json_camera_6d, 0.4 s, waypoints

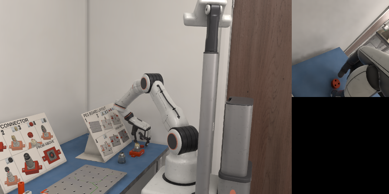R -26 305 1870, 1 99 15, 100 -1 4, 23, tips 22 35 177, 22 97 178, 9 62 105, -14 57 93, -30 55 84. Base. Camera 614, 3 -99 -15
{"arm": {"position": [-0.026, 0.305, 1.870], "rotation": [-0.038, -0.153, 0.987, 0.999, -0.015, 0.037], "gripper": 0.023, "thumb": [0.022, 0.035, 0.177], "index": [0.022, 0.097, 0.178], "middle": [0.009, 0.062, 0.105], "ring": [-0.014, 0.057, 0.093], "little": [-0.030, 0.055, 0.084]}, "base": [0.000, 0.000, 0.000]}

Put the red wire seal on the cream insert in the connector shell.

{"arm": {"position": [-0.024, 0.310, 1.872], "rotation": [-0.043, -0.158, 0.987, 0.999, -0.016, 0.041], "gripper": 0.010, "thumb": [0.021, 0.044, 0.177], "index": [0.022, 0.087, 0.178], "middle": [0.009, 0.062, 0.105], "ring": [-0.014, 0.057, 0.093], "little": [-0.030, 0.056, 0.084]}, "base": [0.000, 0.000, 0.000]}
